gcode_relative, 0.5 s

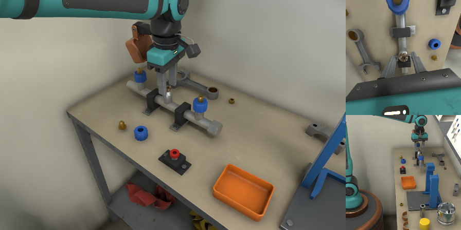R 601 -14 107, 0 0 -100, -100 2 0, 42. Camera 135 -295 478, 65 37 -66, 49 -87 -1

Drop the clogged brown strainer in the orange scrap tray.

G91 G1 X0.0 Y0.4 Z-0.8 A0.0 B0.0 C0.0 S2.3
